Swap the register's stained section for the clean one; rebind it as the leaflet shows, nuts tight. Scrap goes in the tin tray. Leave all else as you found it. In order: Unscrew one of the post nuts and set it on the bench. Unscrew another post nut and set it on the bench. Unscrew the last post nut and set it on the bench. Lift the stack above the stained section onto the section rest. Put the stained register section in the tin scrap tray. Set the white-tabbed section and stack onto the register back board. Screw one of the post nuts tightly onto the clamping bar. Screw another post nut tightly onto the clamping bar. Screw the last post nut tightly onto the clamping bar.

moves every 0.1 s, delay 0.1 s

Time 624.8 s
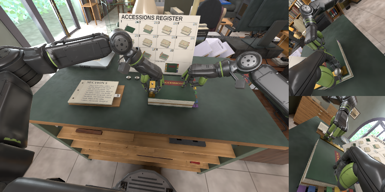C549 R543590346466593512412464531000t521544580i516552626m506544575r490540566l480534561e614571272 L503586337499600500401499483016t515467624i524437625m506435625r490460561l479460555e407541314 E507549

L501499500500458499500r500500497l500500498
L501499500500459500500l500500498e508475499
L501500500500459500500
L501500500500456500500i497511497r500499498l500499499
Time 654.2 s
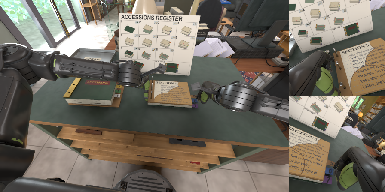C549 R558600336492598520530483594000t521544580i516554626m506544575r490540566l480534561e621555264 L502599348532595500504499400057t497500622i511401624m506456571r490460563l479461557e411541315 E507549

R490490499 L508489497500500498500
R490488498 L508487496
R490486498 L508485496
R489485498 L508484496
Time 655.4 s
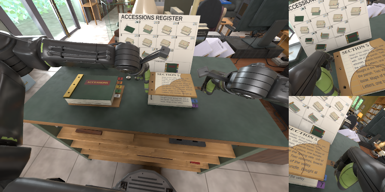C549 R558585336492598520530483594000t521544580i516555626m506544575r490540566l480534561e621548264 L502584347532595500505498400057t497500622i511400624m506456571r490460563l479461557e411533313 E507549

R490485498 L508484496
R490486499 L508485496
R489491499
L507495496
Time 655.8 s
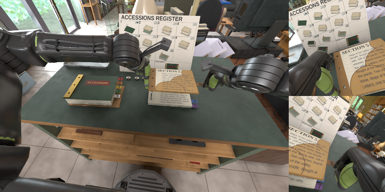C549 R558579336492598520530483594000t521544580i516555626m506544575r490540566l480534561e621547265 L502579347532595500505499400057t497500622i511400624m506456571r490460563l479461557e411531313 E507549

R490497499
hold
R490498499
B500505500
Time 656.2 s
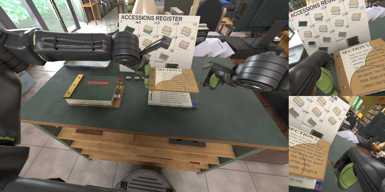C549 R558579336492598520530483594000t521544580i516555626m506544575r490540566l480534561e621547264 L502579347532595500505498400057t497500622i511400624m506456571r490460563l479461557e411531313 E507549

B500514500
B500524500
B500534500
L504498497 B500543499
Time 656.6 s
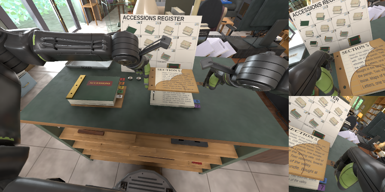C549 R557579336491598520530483594000t521544580i516555626m506544575r490540566l480534561e617547266 L501579347532595500505499400057t497500622i511400624m506456571r490460563l479461557e406531313 E507549

B501550499
B501556499
B500560499
B500564499
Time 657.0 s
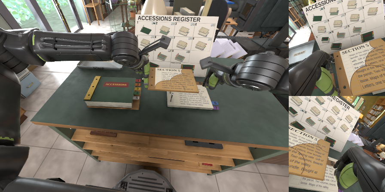C549 R558579336492598520530483594000t521544580i516555626m506544575r490540566l480534561e617547265 L502579347532595500505498400057t497500622i511400624m506456571r490460563l479461557e407531313 E507549

B500567500
B500568500
B501568499
B501564499
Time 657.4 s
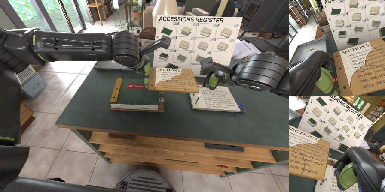C549 R558579336492598520530483594000t521544580i516555626m506544575r490540566l480534561e617547265 L502579347532595500505498400057t497500622i511400624m506456571r490460563l479461557e407531313 E507549

B500560499
B500555499
B500548499
B500540500
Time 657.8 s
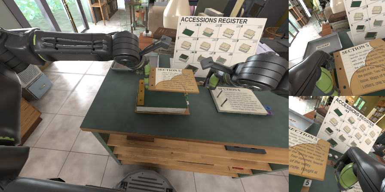C549 R558579336492598520530483594000t521544580i516555626m506544575r490540566l480534561e620547265 L502579347533595500505498400057t497500622i511400624m506456571r490460563l479461557e409531313 E507549

B500533500
B500524500
B500513500
hold
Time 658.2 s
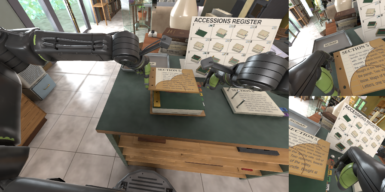C549 R558579336492598520530483594000t521544580i516555626m506544575r490540566l480534561e622547264 L503579347533595500505498400057t497500622i511400624m506456571r490460563l479461557e412531313 E507549

hold
R493499498
hold
hold
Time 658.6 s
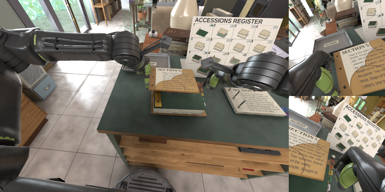C549 R558579336491598520530483594000t521544580i516555626m506544575r490540566l480534561e620547265 L502579347532595500505498400057t497500622i511400624m506456571r490460563l479461557e410531313 E507549

R483498507 L502498505
R478498516 L499498514
R473499526 L495498523
R469498532 L493498529
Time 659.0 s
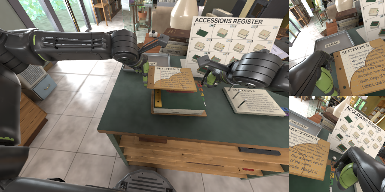C549 R555579340492598520531484594000t521544580i516555627m506544575r490540566l480534561e617547271 L499579352532595500505498400057t496500621i511400624m506456571r490460563l479461557e409532312 E507549

R466498536 L490498533
R465498537 L489498534
R465498538e468497534 L489497536e500504501
R465498538e467497531 L489497536e503503502
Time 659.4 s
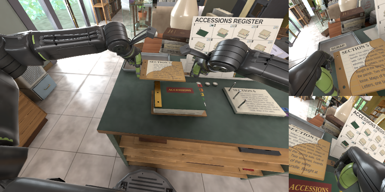C549 R546580356492598519531484594000t521544580i516556627m506544575r490540566l480534561e606546285 L491579369532595500505498400056t496499621i511399624m506456571r490460563l479461557e406535311 E507549

R466498538502497502500e466499529 L490498535501502498500e506505504
R467500537 L492500534e509507506
R470502536 L495502533e513507508
R472505535 L498505532e516509509
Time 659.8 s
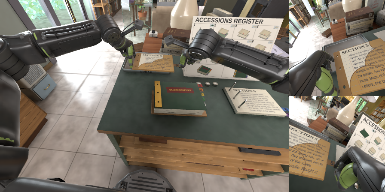C549 R538581373492598520531484594000t521544580i516556627m506544575r490540566l480534561e594546295 L482580385532595500504498400056t496499621i511399624m506456571r490460563l479461557e408538312 E507549

R476508533 L502508530e519511510
R478510531501498502500 L504509529e523509511
R479511530 L506510529
R479512529 L506511528
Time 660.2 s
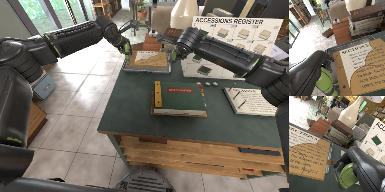C549 R533585388492598519532484593000t521544580i516556627m506544575r490540566l480534561e582549301 L477585400532595499504498400056t496499621i511399624m506456571r490460563l479461557e415542316 E507549

R479512529 L507511527
R480511527 L508511526501501498500
R481508522 L509509521
R482505515 L511506514501501498500
